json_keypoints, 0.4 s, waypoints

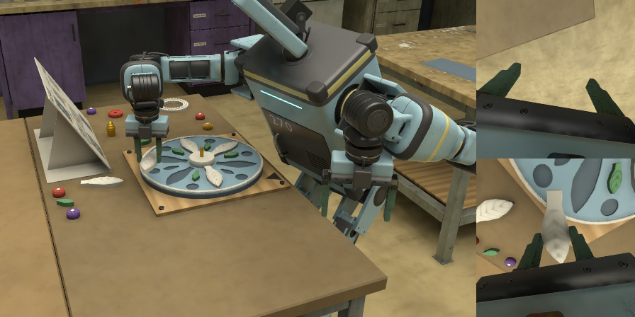R 508 -163 120, 1 -1 -100, -76 65 -1, 44. L 422 496 242, 0 0 -100, -69 72 0, 110. Base. Camera 1189 1075 835, -56 -69 -46, -78 62 1
{"right": {"points": [507.3, -162.4, 239.8, 532.3, -184.1, 120.1, 483.5, -142.8, 119.5]}, "left": {"points": [422.2, 495.6, 362.3, 377.1, 542.9, 242.5, 467.0, 449.0, 242.1]}, "base": [0.0, 0.0, 0.000]}

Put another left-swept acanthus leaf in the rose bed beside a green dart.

{"right": {"points": [425.8, -163.6, 214.4, 440.1, -189.7, 94.4, 410.4, -138.1, 94.4]}, "left": {"points": [422.0, 495.6, 362.9, 376.9, 542.9, 243.1, 466.8, 449.0, 242.7]}}
